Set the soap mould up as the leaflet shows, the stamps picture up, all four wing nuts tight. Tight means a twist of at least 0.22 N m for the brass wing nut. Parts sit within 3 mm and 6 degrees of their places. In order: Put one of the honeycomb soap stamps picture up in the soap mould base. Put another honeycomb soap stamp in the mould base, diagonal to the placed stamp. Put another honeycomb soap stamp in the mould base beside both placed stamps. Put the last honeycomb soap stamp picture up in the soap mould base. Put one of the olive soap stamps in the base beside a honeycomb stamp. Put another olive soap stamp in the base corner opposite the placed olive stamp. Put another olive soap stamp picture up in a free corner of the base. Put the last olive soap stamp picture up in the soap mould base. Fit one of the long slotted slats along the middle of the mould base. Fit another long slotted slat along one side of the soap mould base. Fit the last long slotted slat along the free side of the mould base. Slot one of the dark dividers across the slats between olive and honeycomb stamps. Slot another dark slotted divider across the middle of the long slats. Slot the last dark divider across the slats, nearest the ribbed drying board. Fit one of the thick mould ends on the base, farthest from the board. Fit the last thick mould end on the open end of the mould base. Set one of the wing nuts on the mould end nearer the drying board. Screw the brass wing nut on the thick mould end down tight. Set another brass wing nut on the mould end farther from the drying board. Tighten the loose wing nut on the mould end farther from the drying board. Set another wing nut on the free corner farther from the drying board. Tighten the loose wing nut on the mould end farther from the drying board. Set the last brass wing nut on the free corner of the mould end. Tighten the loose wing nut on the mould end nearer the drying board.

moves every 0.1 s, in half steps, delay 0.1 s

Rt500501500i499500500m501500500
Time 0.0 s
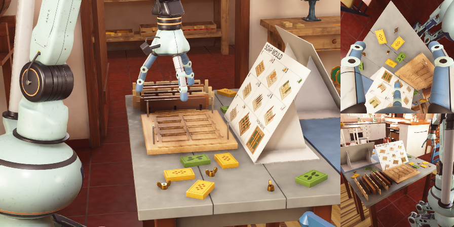C518 R499591582499600500462500592142t500418647i571541647m429541647e434510637

R502500507t500512500i490494500m510494500
R505500518500502500500
R508502524t500511499i491495499m509495499
R506502522t500507499i491495499m509495499
R505510518500502500500t500506500i490495500m510495500
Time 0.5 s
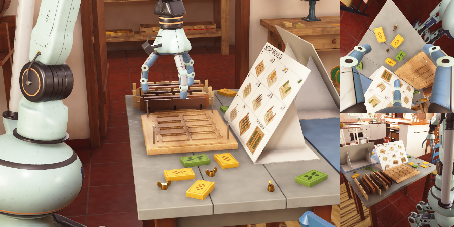C518 R500591586499600500463500593122t500431647i560534647m440535647e433509638

R503522514t500505500i490494500m510494500
R503534511500504500500t500506500i489494500m511494500
R503546508500506500500t500507500i490494500m510494500
R503558508501508499500t500508500i496497500m504497500
R502568507501508499500t500508500i496497500m504497500
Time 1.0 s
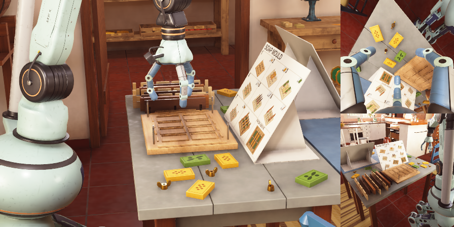C518 R501600589499600500466500594092t500441646i545526647m455526647e434510638

R500576506500508500500t500508500i496498500m504498500
R502582504500510500500t500508500
R502580504500510500500t500504500i489494499m511494499
R501578501499510499500t500504500i499499500m501499500
R500570500500508497500t500509499i490494498m510494498
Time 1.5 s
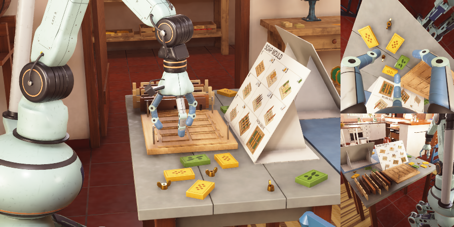C518 R501621591499600500474500597074t500451647i537522646m463522646e441512634

R499566501501508499500t500502500i504502500m496502500
R499558501500506500500t500499500
R500550500499504499500
R500542500
R500532500500502500500
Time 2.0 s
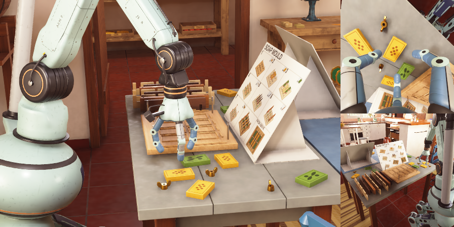C518 R501638591500600500480500598076t500453646i540523646m460523646e449516630

R500526500
R500518500
R499510501
R500504500
hold
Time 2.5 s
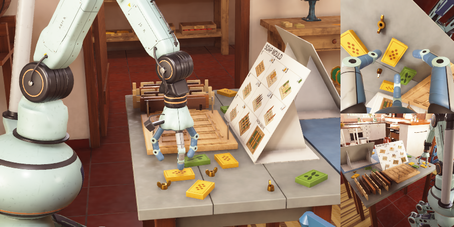C518 R501643591500600500480500598077t500453646i540523646m460523646e453518628

R500500500
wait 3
R501506501
R501514501
R501520501
R500522500
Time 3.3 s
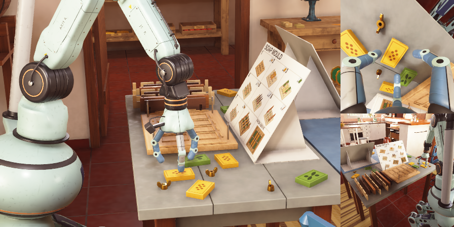C518 R502645591500600500480500598077t500453646i540523646m460523646e454519628

R500524500
R500522500
R500518500
R500514500i500500501m501500500
R500510500t500504500i495497500m505497500
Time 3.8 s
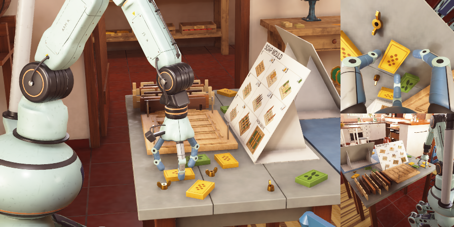C518 R502651591500600500480500598077t500453646i540523646m460523646e457521626

Rt500505500i496498500m504498500
R500502500t500505500i496497500m504498500
Rt500505500i496498500m504498500
Rt500505500i496498500m504498500
Rt500505500i496498500m504498500
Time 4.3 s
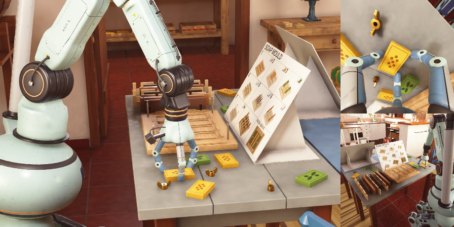C518 R502652591500600500480500598065t500459646i535520647m465521646e458522625

Rt500499500i500499500m504497500
Ri501500500
Rm504497500
Rm504497500
Rt500504499i496498499m502498499
Rt500509499i491494498m506495498
Rt500513497i486491496m511493496
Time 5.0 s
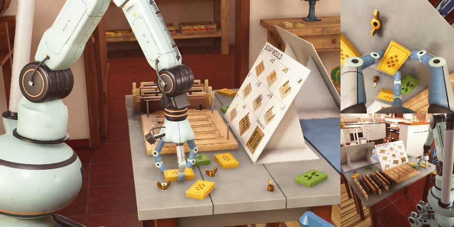C518 R502652591500600500480500598062t500458647i534520646m470518647e458522625

Rm512492496
Rt500514497m512490496
Ri496492499m506490498
Rt500513497i498492499m502490498
Ri498491499m501489498
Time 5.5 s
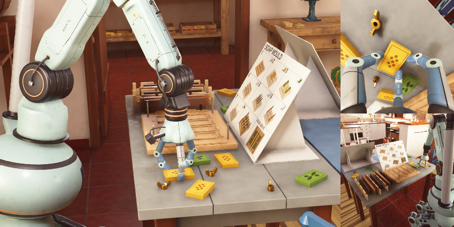C518 R502652591500600500480500598049t500460646i524518644m478517645e458522625

R500496500
R500478503i499490499m501489498
R500458508
R502450527500502500500t500514497i501491499m501489498
R503452549
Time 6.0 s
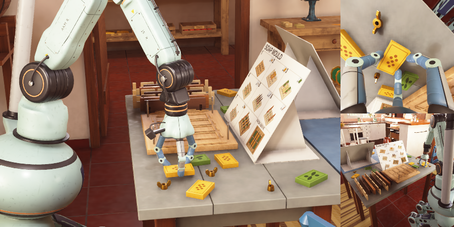C518 R502647592500600500480500598050t500459647i524517645m477516645e455520627

R503464578500502500500
R505476599i502491499m500489499
R504488614501502501500
R503496627501504501500
R501498630
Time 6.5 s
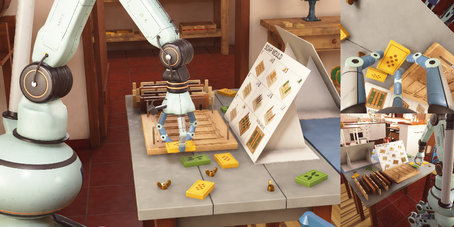C518 R503639614500600499482501598050t500458647i525516645m477516645e446514638

R495500630503504500500
R488500629503504500500
R483500628
R478500628503502500500
R476502624503504500500
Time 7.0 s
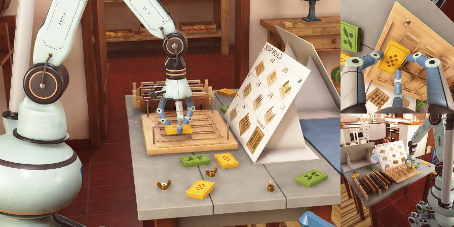C518 R502638645500600499485501599050t500458647i525516645m477515645e441512647

R476504610
R480506594
R484508575
R487512557503502503500
R492516534
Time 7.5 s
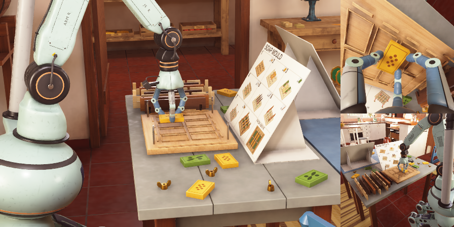C518 R496639676501600499487501599050t500458647i525516645m477515645e441513653

R496516516
R497510506
hold
hold
hold
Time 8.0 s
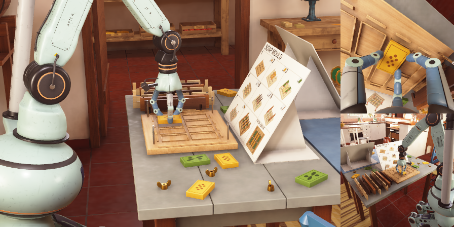C518 R495642681500600500488500599050t500458647i525516645m477515645e443515655

hold
R501502501499498499500
R503506503
R503510506497498497500
R503510503
R500510500
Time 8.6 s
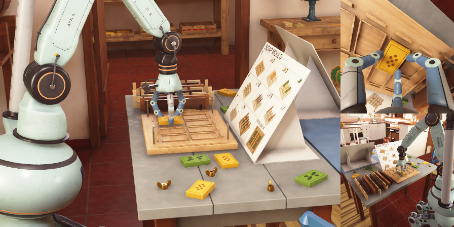C518 R495644682501600499487501599050t500458647i525516645m477515645e444515656

R499510499
R500508500
hold
hold
R500502500t500511498i500496500m501495499
Rt500503500i500498500m500498500
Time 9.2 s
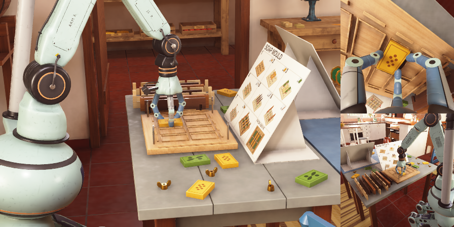C518 R495646682501600498487502599050t500458647i525516645m477515645e445516657

R500500500499500501500t500499500i501501500m499501500
Rt500497500i503502500m497501500
Rt500495499i505502500m495502500
hold
Rt500498500i504501500m496502500
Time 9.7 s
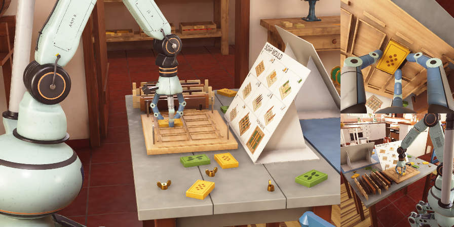C518 R495646682500600498487502599055t500454647i527517645m476517645e446516657

Rt500503500i502501500m497501500
Rt500505500m497501500
Rm499500500
hold
hold
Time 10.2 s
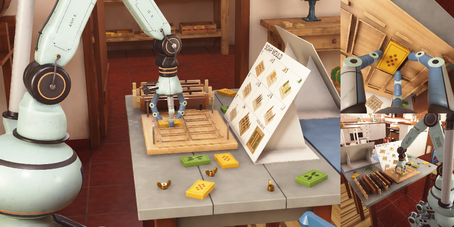C518 R495646682500600498487502599059t500456646i530518645m471518645e446516657

R501492499
R500482497
R500472497i502501500m498501500
R503466494t500497500i508504501m490505501
R514472480500506500500t500496500i509505501m489505501
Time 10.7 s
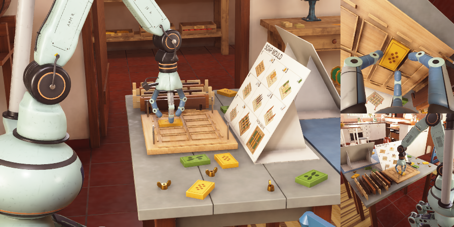C518 R495641681500600498487502599060t500457646i531519645m471519645e443515656

R527482460500516500500i508504501
R542488435500532500500m495502500
R556492412501548499500
R565494396500562500500
R571496388500574500500i501500500
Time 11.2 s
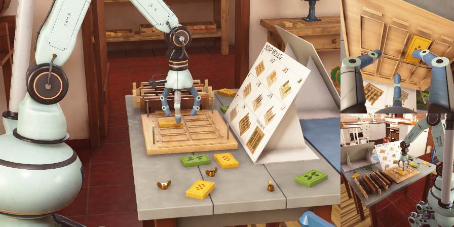C518 R506637665500600499516501599077t500453646i540523646m460524646e443514651

R572500386499580499500
R572500386499582499500
R573502385499584499500
R572506389499578499500
R567508395499568499500
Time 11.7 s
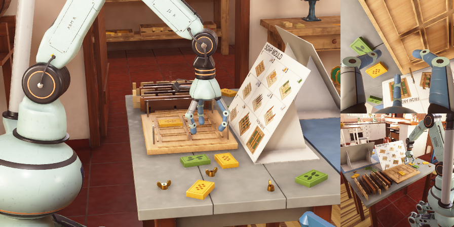C518 R523636637499600500574501567077t500453646i540523646m460524646e455519644

R558512409501554499500
R548516424500540497500
R537520441499526499500
R525520465499514499500
R512520484
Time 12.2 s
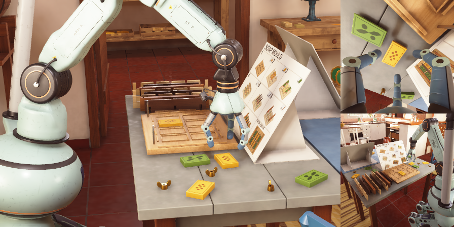C518 R538641612500600500597500526077t500453646i540523646m460524646e468528634

R503514494
hold
hold
hold
hold
R501506501
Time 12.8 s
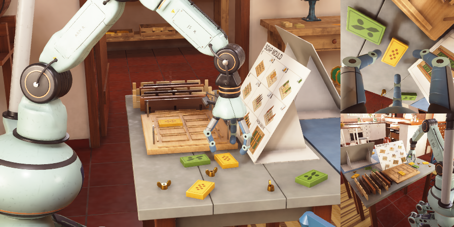C518 R538643611500600500597500525077t500453646i540523646m460524646e470530632

R501514501
R500520500
R500522500
R500524500
R500522500
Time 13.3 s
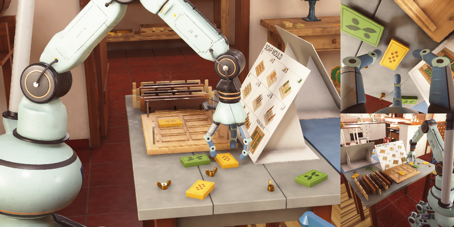C518 R539647611500600500597500525077t500453646i540523646m460524646e472532632

R500518500
R500514500m500499500
R500510500t500504500i495497500m505497500
R500506500t500505500i496498500m504497500
Rt500505500i496497500m504498500
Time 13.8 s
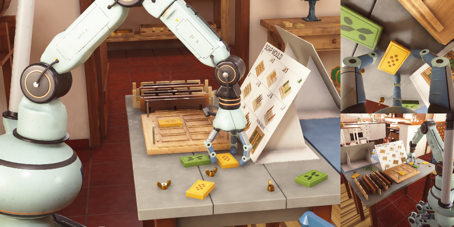C518 R539651611500600500597500525074t500454646i539522646m462522646e474534632

Rt500505500i496498500m504498500
Rt500505500i496498500m504498500
Rt500505500i496498500m504498500
Rt500499500i496497500m504497500
Rt500499500i501500500
Rm504497500
Rm504497500
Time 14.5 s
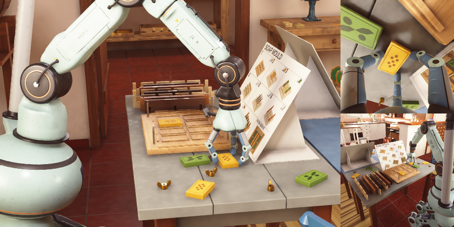C518 R539652611500600500597500525062t500459647i533520646m467520646e474534632

Rt500502500i498498500m501498500
Rt500507498i491495498m506496498
Rt500512497i486492496m510493496
Rt500513497i487492496m512492496
Rt500514497i491492497m511490496
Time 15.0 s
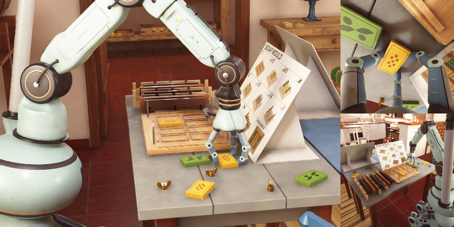C518 R539652611500600500597500525056t500459646i529518645m472518646e474534632

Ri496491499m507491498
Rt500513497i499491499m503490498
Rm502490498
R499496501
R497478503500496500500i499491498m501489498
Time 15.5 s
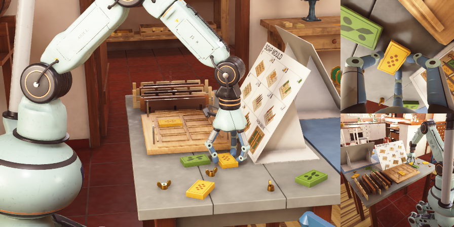C518 R539652611500600500597500525049t500459646i524517645m478517645e474534632

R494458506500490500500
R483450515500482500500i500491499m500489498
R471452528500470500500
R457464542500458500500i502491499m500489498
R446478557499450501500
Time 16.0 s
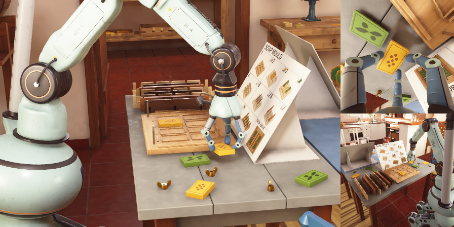C518 R535642615501600500592499538049t500459646i524516645m477516645e467528634

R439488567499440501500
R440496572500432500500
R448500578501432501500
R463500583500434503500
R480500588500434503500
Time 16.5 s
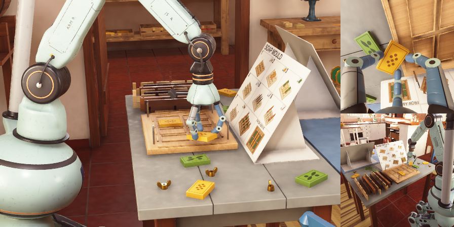C518 R520639633501600500557500582049t500458646i524515645m476515645e455519643

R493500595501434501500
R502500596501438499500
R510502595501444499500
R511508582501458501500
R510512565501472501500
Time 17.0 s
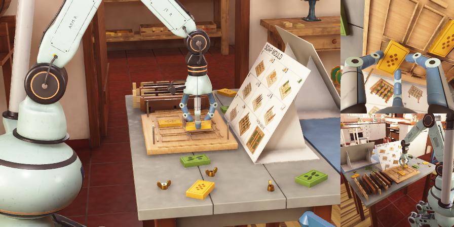C518 R519639658501600499501501600049t500458646i524515645m476515645e453519650

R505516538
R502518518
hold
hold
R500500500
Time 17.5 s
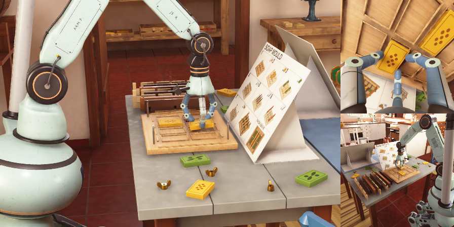C518 R520643668500600500488500599049t500458646i524515645m476515645e457522654

hold
R500500500500498500500i503492500
hold
R500500500500500500500
hold
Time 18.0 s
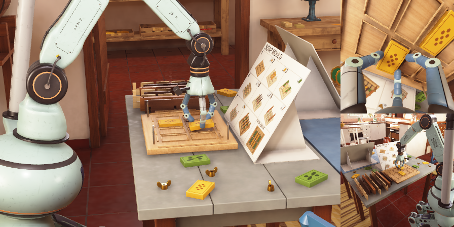C518 R520643668500600500488500599050t500458646i525516645m476515645e457522654

R500500500500500503500
R501500501502496513500
R503500503505492521500
R504502501505494515500
R501506501
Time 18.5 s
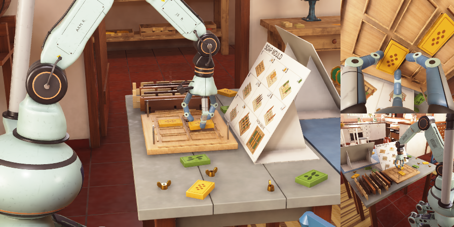C518 R520643669490599502485496599050t500458646i526515646m476515645e460524654

R499508501
R500510500
R500510500
R500508500
R500506500
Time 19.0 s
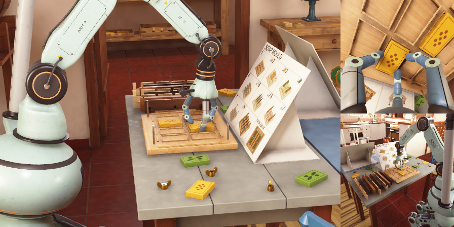C518 R520645669489599502484496599050t500458646i526515646m476515645e463526654

hold
hold
R500500500
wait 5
Rt500509498i500496499m501495499
Rt500502500i500499500m500499500
R500500497t500498500i502501500m498501500
Rt500496500i504502500m496502500
R500500500t500496500i505502500m496501500
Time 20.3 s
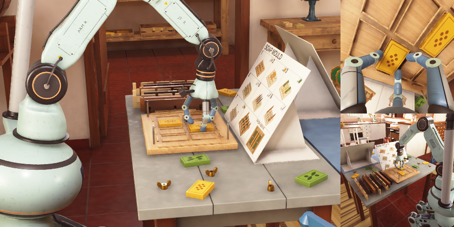C518 R520645668489599502484496599053t500457647i526516645m476517645e463526654

hold
Rt500497500m497500500
Rt500497500m498501500
hold
Rt500496500
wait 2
R501492496t500496500
R501482496t500495500
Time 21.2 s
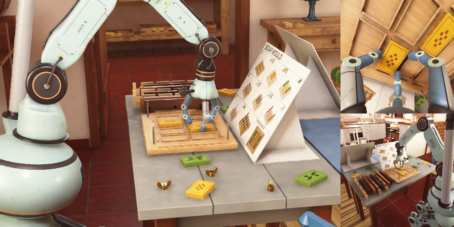C518 R520645669489599502484496599061t500454646i531518645m471518645e463526654

R503470497t500500501i504503501m495503501
R501466496t500500501i509505501m490505501
R497470477499508501500t500502500i509505501m490505501
R495478453499518501500t500502500m492503501
R490488424499534501500
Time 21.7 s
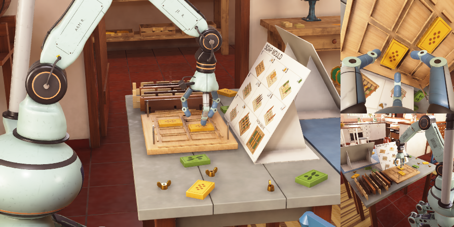C518 R520638666489599502487496599073t500451647i537522646m464522646e459523652

R486492401499548501500t500501500
R484496383496564502500
R485498376494576503500
R487500372494584503500
R490500372493590502500
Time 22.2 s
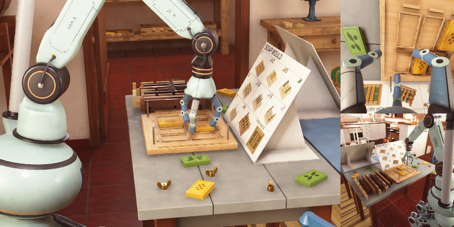C518 R516636639490599506536498593077t500453647i540523646m460523647e455519643

R492502371492592500500
R498502371492592500500
R504500371492592500500
R505500373492588500500
R509502374490584499500
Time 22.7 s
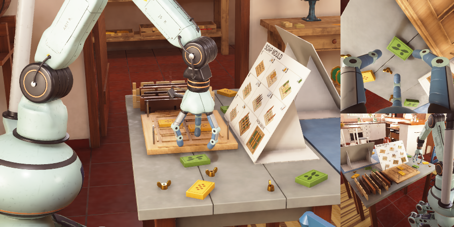C518 R515636604495600507594502533077t500453647i540523646m460523647e456520631

R514504378490578499500
R514506389491564497500
R512512401491552497500
R509518423493536499500
R507522443496524499500
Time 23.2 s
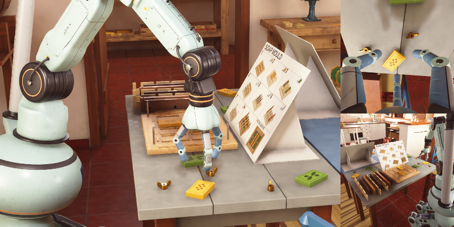C518 R517637573499600502594501467077t500453647i540523646m460523647e462526617

R503524467
R501522487
R501514499499500499500
hold
R500500500
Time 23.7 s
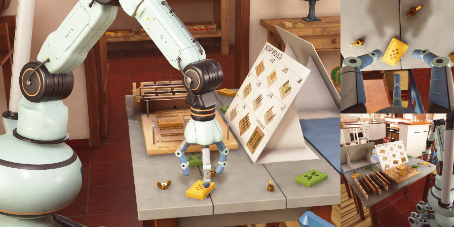C518 R518643564500600501590500457077t500453647i540523646m460523647e465531612

hold
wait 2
R501506501
R501514501
R500520500
R500522500
